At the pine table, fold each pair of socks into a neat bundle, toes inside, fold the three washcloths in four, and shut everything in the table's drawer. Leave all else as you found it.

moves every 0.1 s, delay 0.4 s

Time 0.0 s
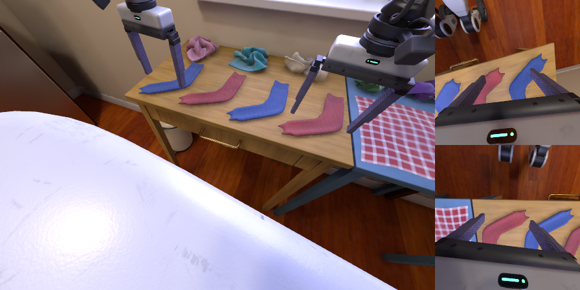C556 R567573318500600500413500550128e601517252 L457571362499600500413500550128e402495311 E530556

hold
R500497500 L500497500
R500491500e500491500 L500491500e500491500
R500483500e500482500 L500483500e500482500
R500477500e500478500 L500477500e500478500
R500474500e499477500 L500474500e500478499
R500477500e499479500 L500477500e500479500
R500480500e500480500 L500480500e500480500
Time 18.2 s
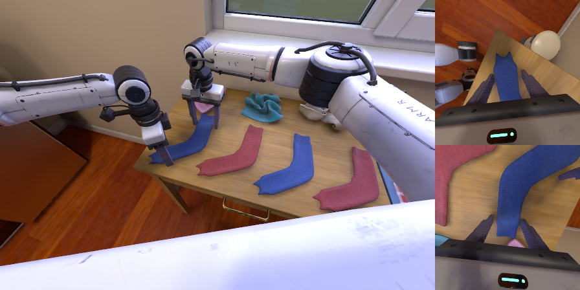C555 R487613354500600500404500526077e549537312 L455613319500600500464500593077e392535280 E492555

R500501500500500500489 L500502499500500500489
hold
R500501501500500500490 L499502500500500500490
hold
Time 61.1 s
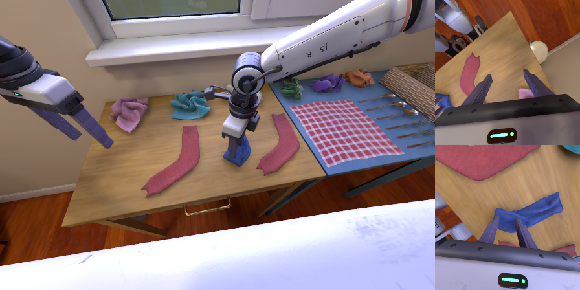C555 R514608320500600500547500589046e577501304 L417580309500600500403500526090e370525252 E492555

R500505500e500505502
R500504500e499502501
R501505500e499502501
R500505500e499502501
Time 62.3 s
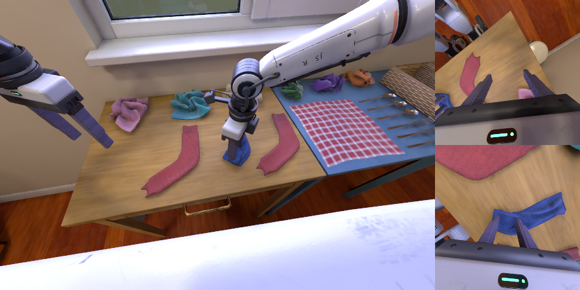C555 R514611320500600500547500588046e577505305 L417579309500600500403500526090e370525252 E492555

R501483499
R500478499
R500477499
R500478500
R500482500500500499503
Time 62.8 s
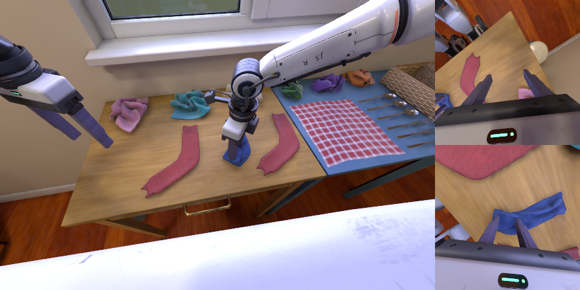C555 R514609320500600500547500588046e578505305 L417579309500600500403500526090e370525252 E492555

R500489500500495499500
R500494501500489500504
R500497503500487500500
R501498504500485500503
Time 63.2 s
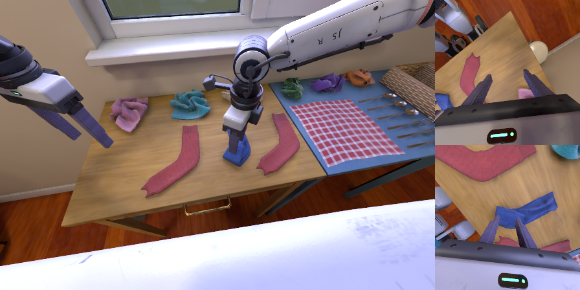C555 R514600320500600500547500589046e580501302 L417579309500600500403500526090e370525252 E492555

R500497505500484500500
R500497506500484500503e501500501
R501498507500483500500
R501498508500483500503
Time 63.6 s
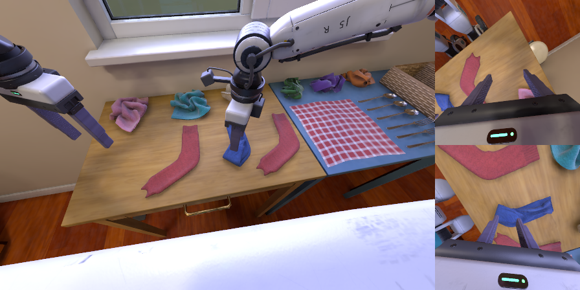C555 R514596320500600500535500594050e581500302 L417579309500600500403500526090e370525252 E492555

R501498510500482500500
R500498511500482500503
R501498512500482500500
R501498512500481500503
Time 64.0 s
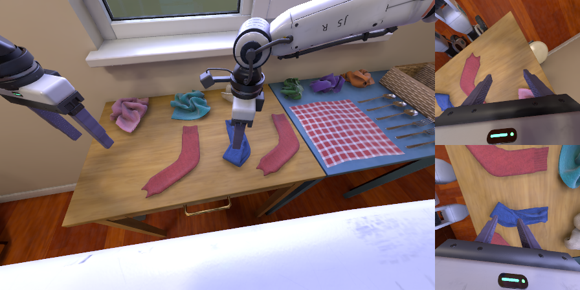C555 R515595323500600500510500600056e582502302 L417580309500600500403500526090e370525252 E492555

R501499512500481500500
R501500512500481500503
R500499512501481500500
R501499512501481500503
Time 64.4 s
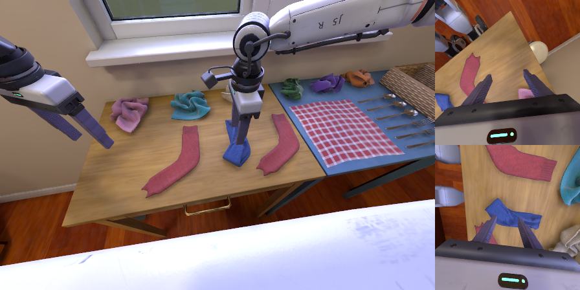C555 R515594327500600500482500598062e582504303 L417580309500600500403500526090e370525252 E492555

R501500512500481500500e498502501
R501500511500481500500
R500500510500481500500
R500501510500481500504
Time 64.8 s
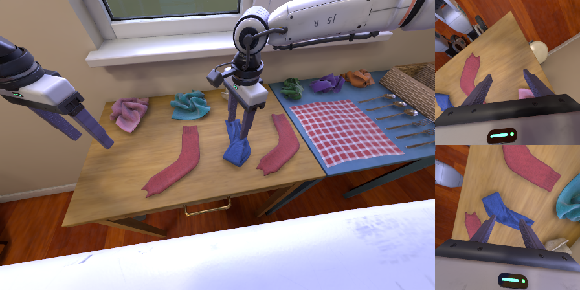C555 R515594333500600500454500589068e582507304 L417580309500600500403500526090e370525252 E492555

R500501510500482500500
R500501509500482500500
R500502509501482500500
R500503509501483500504
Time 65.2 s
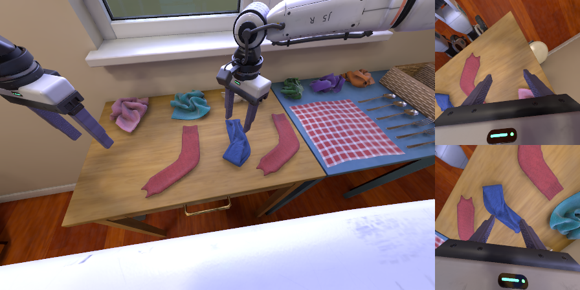C555 R516594338500600500430500572071e581508305 L417580309500600500403500526090e370525252 E492555

R500502509500483500500
R500502509500483500500
R501503508500484500500
R501504508500485500503
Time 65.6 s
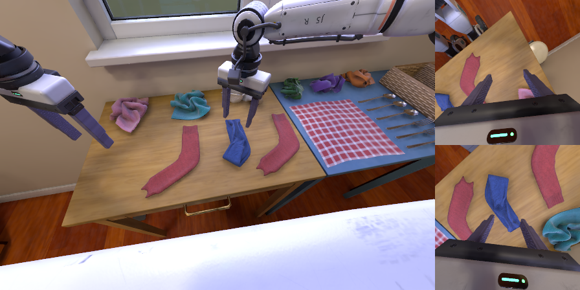C555 R516594342500600500413500549075e580511306 L417580309500600500403500526090e370525252 E492555

R500503508500486500500
R500503507500486500500
R500503507500486500500e496501501
R500504507500487500500
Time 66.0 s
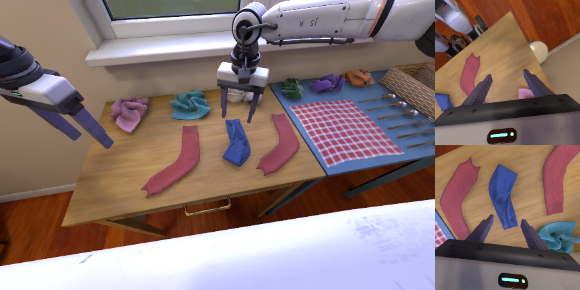C555 R516595346500600500403500525079e579514307 L417580309500600500403500526090e370525252 E492555

R500503507501489500500
R500503506501490500503
R500503505500490500500
R500502504500491500500
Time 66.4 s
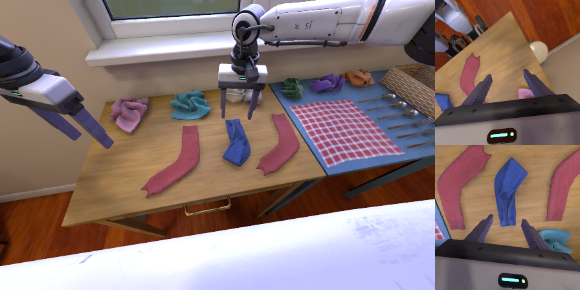C555 R516597349500600500400500504082e578515308 L417579309500600500403500526090e370525252 E492555

R500501503
R500500501500499500500
hold
hold
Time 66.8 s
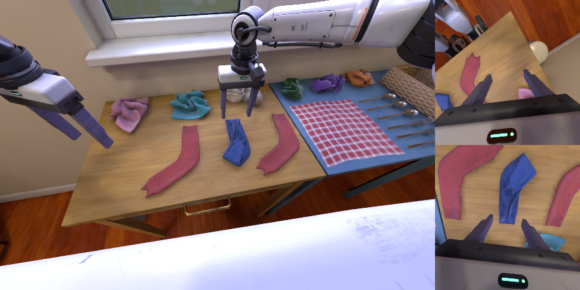C555 R516598352500600500401500487082e576517309 L417579309500600500403500526090e370525252 E492555

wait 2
R500503500496500499500
R500506499492500499500
R500510498489500498500
R501511498487500497500
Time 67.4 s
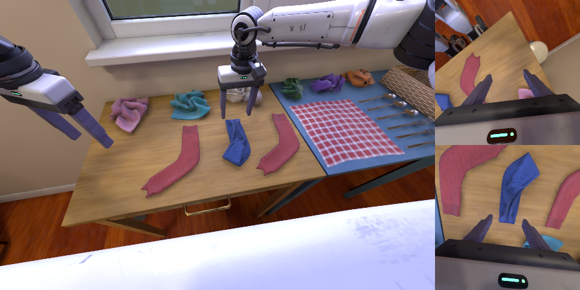C555 R516598352500600500402500483085e576517309 L417579309500600500403500526090e370525252 E492555

R500513498486500497500
R500514497486500498500
R500515497491500498500
R501516499496500499500
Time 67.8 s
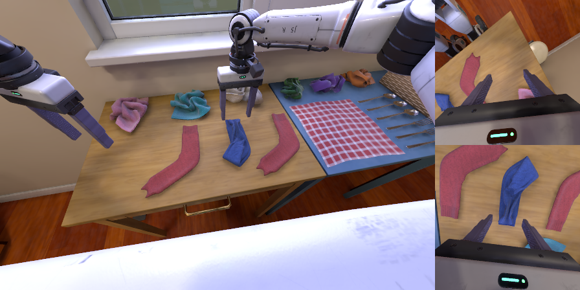C555 R516601352502599489401500483085e571521311 L417579309500600500403500526090e370525252 E492555

R501515500
R500512500
R500507500
hold
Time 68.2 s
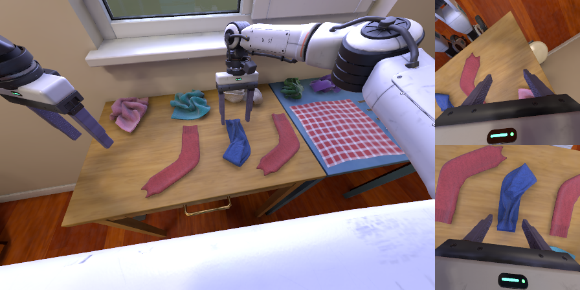C555 R516607351505595471402500483085e559529312 L417579309500600500403500526090e370525252 E492555

hold
hold
R500500501
hold
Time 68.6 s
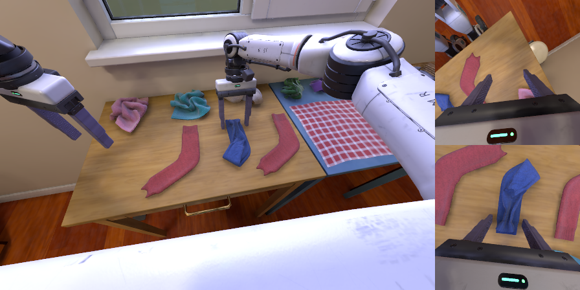C555 R516612350505595469402500483085e557533312 L417579309500600500403500526090e370525252 E492555

R500501500
hold
R500502500
hold
R500502500500500500488
hold
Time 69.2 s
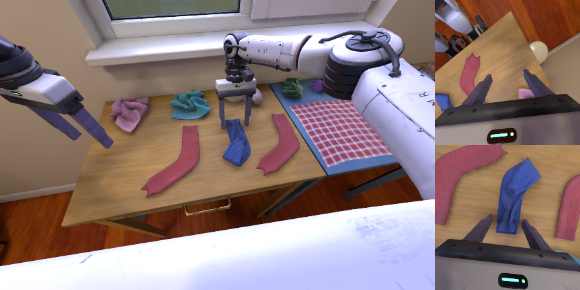C555 R516612351505595470402500483085e557533312 L417579309500600500403500526090e370525252 E492555

hold
R500501500
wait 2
R500502500500500500488
hold
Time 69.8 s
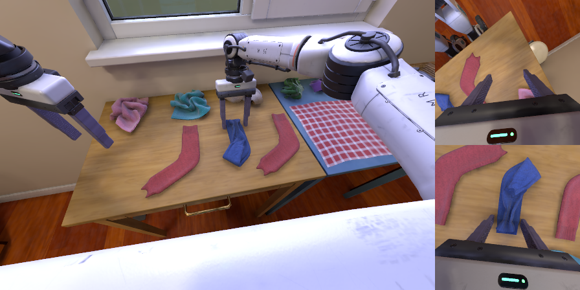C555 R516612351505595470401500483073e557533313 L417579309500600500403500526090e370525252 E492555

R500501500500500500497
R500502500500500500490
R500502499500500500490
hold
hold
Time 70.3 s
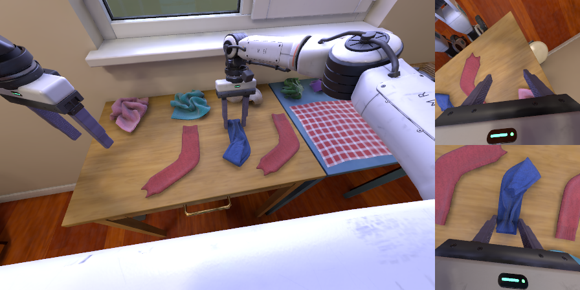C555 R516612351505595470401500483061e557533313 L417579309500600500403500526090e370525252 E492555

hold
R500501500
hold
hold
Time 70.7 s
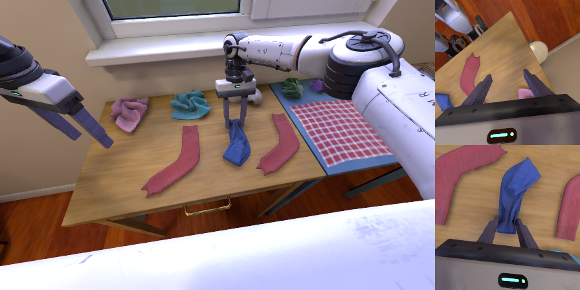C555 R516612351505595470401500483049e558533312 L417579309500600500403500526090e370525252 E492555

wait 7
R500502499
hold
R500501499
hold
hold
hold
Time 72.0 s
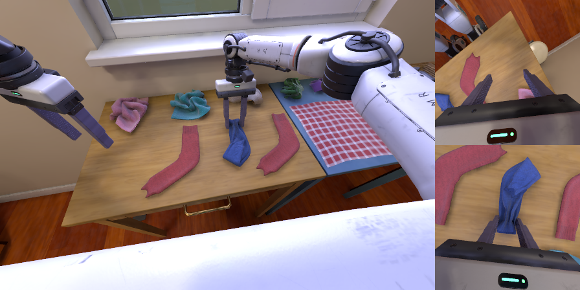C555 R516612351505595470401500483049e557533313 L417579309500600500403500526090e370525252 E492555

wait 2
R500502500499499500490
R500501500499499500490
R500501500500500500490
R500502500500500500496
hold
R501501500
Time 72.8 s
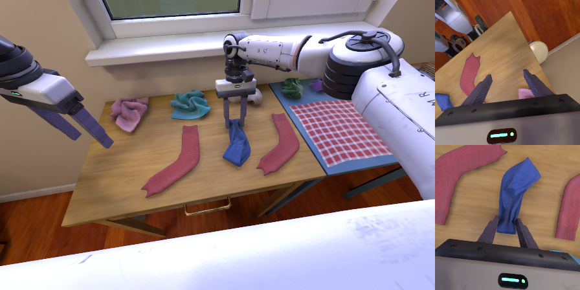C555 R516612351505595470402500482049e557533313 L417579309500600500403500526090e370525252 E492555

hold
hold
R500501500500500500490
hold
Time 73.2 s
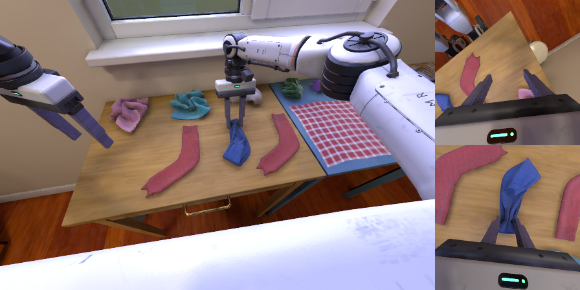C555 R516612351506595470402500482037e557533313 L417579309500600500403500526090e370525252 E492555

R500502500500500500497
hold
R500501500500500500490
R500501500500500500490
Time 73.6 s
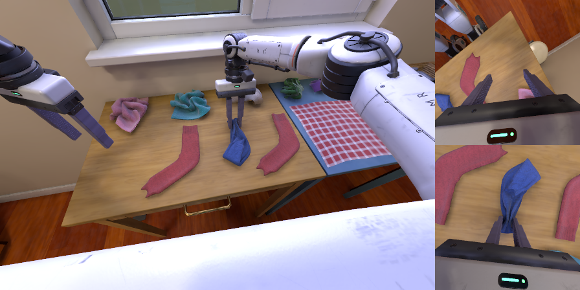C555 R516612351506595470402500482026e557533312 L417579309500600500403500526090e370525252 E492555

R500501500500500500497
hold
hold
R501502500
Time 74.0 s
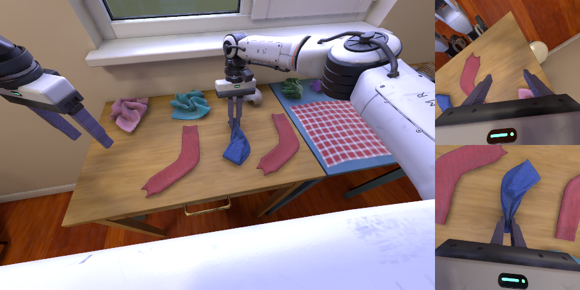C555 R516612351506595470402500482014e557533312 L417579309500600500403500526090e370525252 E492555

R501502500500500500494
R500501500500500500494
hold
R500502500
hold
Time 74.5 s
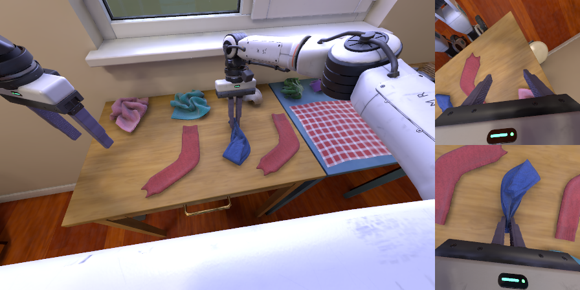C555 R516612351506595470402500482012e557533313 L417579309500600500403500526090e370525252 E492555

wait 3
R500498500503500500500
R500496499505501500500
R500493499507501500500
R500492499508500500500
R500491498509500501500
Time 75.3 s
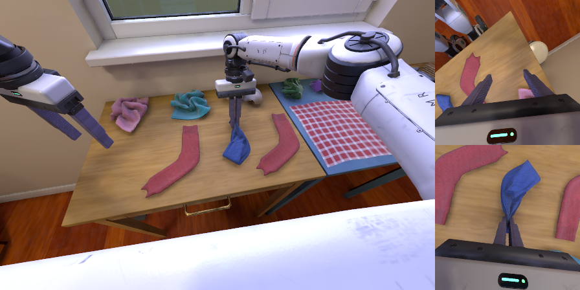C555 R516612351506595470402500482007e557533313 L417579309500600500403500526090e370525252 E492555

R501492497509500501500
R501491497509500500500
R501491497510500500500
R500490496511500501500
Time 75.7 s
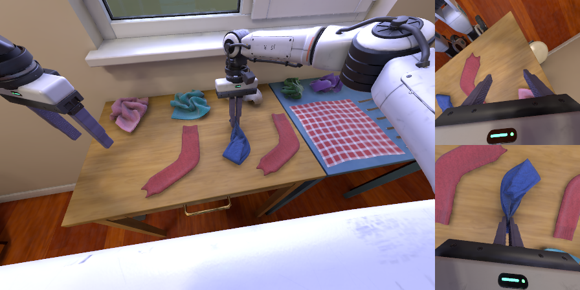C555 R516610350506598480402502483007e565528312 L417579309500600500403500526090e370525252 E492555

R501490495511500501500
R502491495512500500500
R502491494512500500500
R501491492512500500500
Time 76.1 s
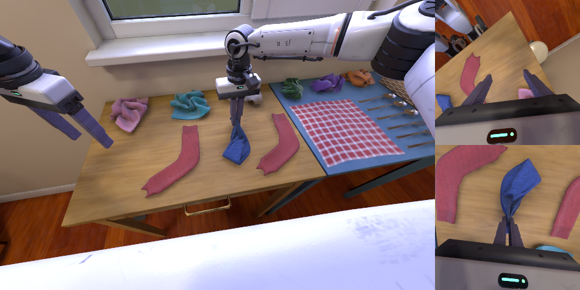C555 R517606349505600495402504483007e573521310 L417579309500600500403500526090e370525252 E492555

R502492492513500500500
R502494491513500500500e508485493
R502496490513500500500
R502496489513500500500
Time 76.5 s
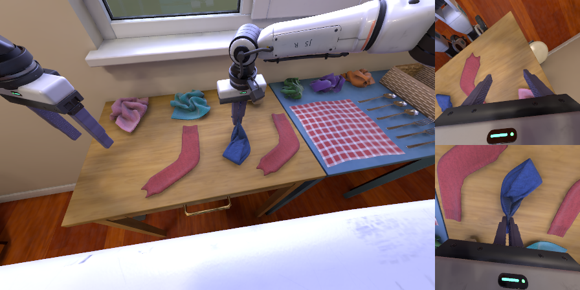C555 R517602346504599513401506484007e581515307 L417579309500600500403500526090e370525252 E492555

R503496489513501501500
R503497488513501501500
R503497487513500500500
R502497487513500500500
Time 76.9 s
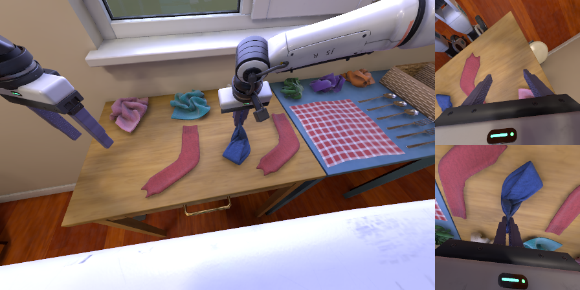C555 R518599342504594533402509485007e584509304 L417579309500600500403500526090e370525252 E492555

R502498488513500500500
R501501487512500500500
R499503486512500500500
R499505487512501500500
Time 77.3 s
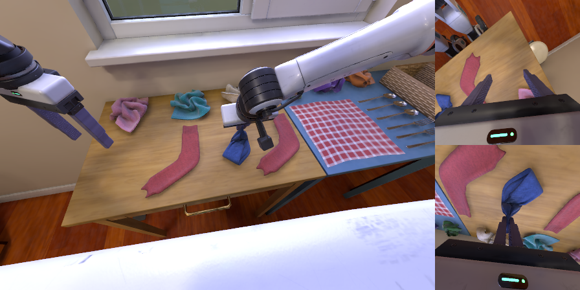C555 R519597337503585552401511488007e585507303 L417579309500600500403500526090e370525252 E492555

R498507487512501500500
R498508489511500500500
R498509490510500500500
R499510491508500500500
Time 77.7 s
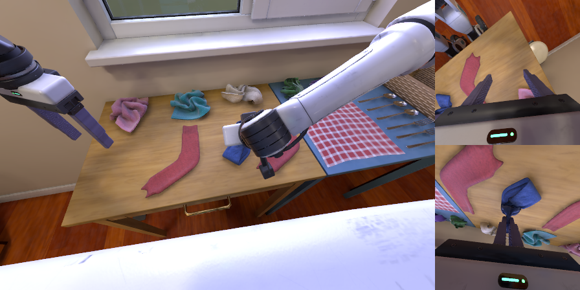C555 R519597331502574568401512490007e579509306 L417579309500600500403500526090e370525252 E492555

R499510493507500500500
R499510494505500500500
R499510495503500500500
R500509495502500500500e485509500
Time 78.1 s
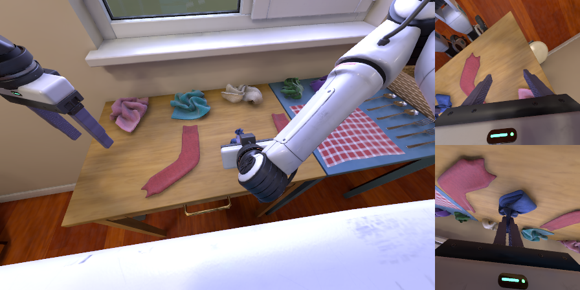C555 R519601326502561579401513492007e566517310 L417579309500600500403500526090e370525252 E492555

R500508496502500500500e485505500
R499505498e491503500
R500503499
hold
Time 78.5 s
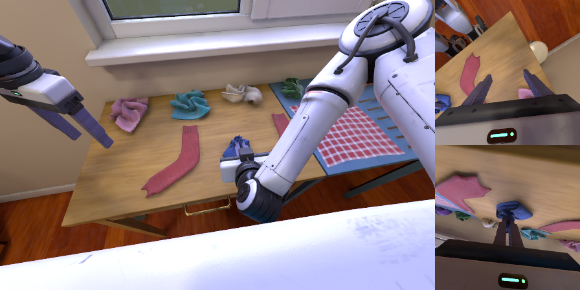C555 R518605323502554584401514493007e558525312 L417579309500600500403500526090e370525252 E492555

hold
hold
hold
hold
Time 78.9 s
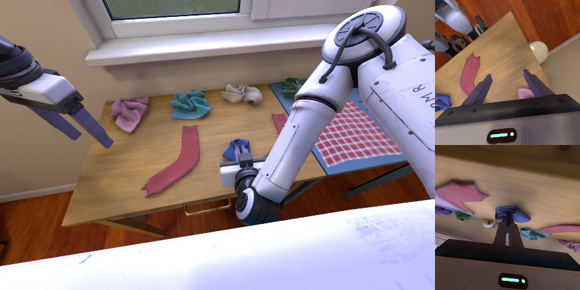C555 R518607322502552585401514494007e554526312 L417579309500600500403500526090e370525252 E492555

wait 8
R500500500500500500500
hold
hold
hold
R500500500500500500500
hold
hold
hold
R500501500499500500518
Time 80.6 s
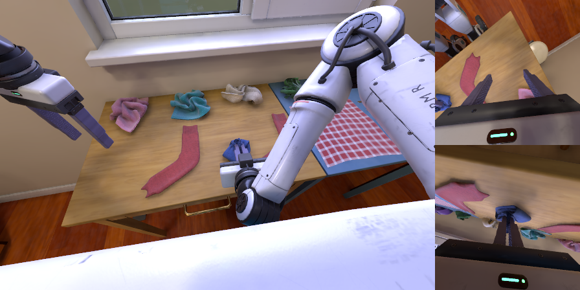C555 R518606322501551586401514494007e554526312 L417579309500600500403500526090e370525252 E492555

hold
R500501500500500500500
hold
hold
hold
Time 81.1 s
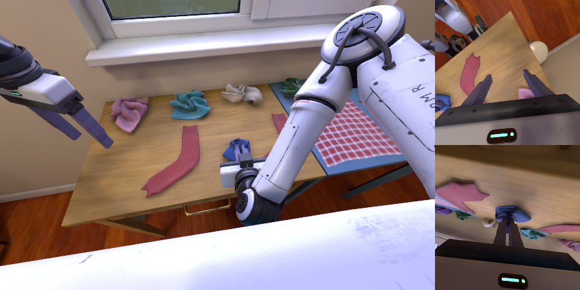C555 R518606322501552586401514493007e554526312 L417579309500600500403500526090e370525252 E492555

R500500500500500500525
hold
hold
hold
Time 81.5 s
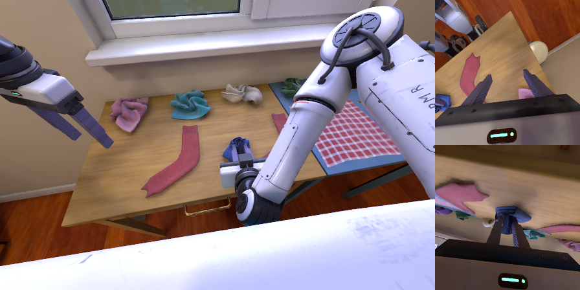C555 R518606322501551586401514493025e553527312 L417579309500600500403500526090e370525252 E492555

R500500500500500500525
hold
hold
hold
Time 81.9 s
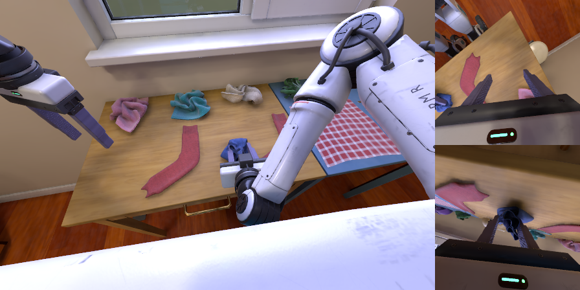C555 R518606322501551586401514493050e553527312 L417579309500600500403500526090e370525252 E492555

hold
hold
hold
hold
